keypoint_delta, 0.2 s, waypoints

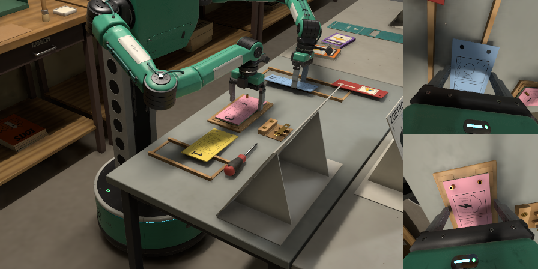R 159 866 1595, -1 100 1, 81 1 -58, 107. L 379 871 1773, -11 98 -16, -50 -20 -84, 94. Base. Camera 897, 0 53 85, 100 0 0

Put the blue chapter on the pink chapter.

R486459477503501494497499501 L472457480524503495491498502 B500500500
